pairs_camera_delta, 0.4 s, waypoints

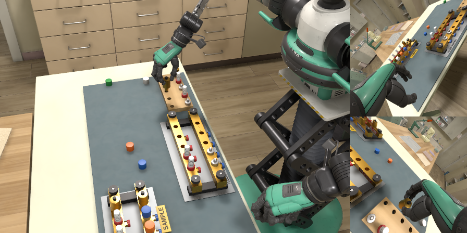R -32 -134 1426, -1 76 65, -88 30 -36, 21, tips 16 27 124, 24 62 125, 6 63 126, -10 41 57, -21 40 52. L 234 234 920, 0 76 65, 98 13 -16, 42, tips 15 -18 124, 24 -75 126, 6 -75 125, -9 -40 66, -21 -39 60. Base. Camera 945, 0 -76 -65

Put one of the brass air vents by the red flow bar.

R: position x=+19 y=+58 z=-83 rotation rx=-0.1 ry=+0.1 rz=-0.2 grip=-15 thumb thumb_x=+1 thumb_y=+14 thumb_z=-3 index index_x=-1 index_y=-6 index_z=-2 middle middle_x=+0 middle_y=-8 middle_z=-3 ring ring_x=-1 ring_y=+1 ring_z=-1 little little_x=+0 little_y=+1 little_z=-1 | L: position x=+0 y=+1 z=+0 rotation rx=+0.1 ry=+0.0 rz=+0.0 grip=-1 thumb thumb_x=+0 thumb_y=+0 thumb_z=+0 index index_x=-1 index_y=+1 index_z=+0 middle middle_x=+0 middle_y=+0 middle_z=+0 ring ring_x=+0 ring_y=+0 ring_z=+0 little little_x=+0 little_y=+0 little_z=+0 | base forward=+0 left=+0 turn_left=+0.0
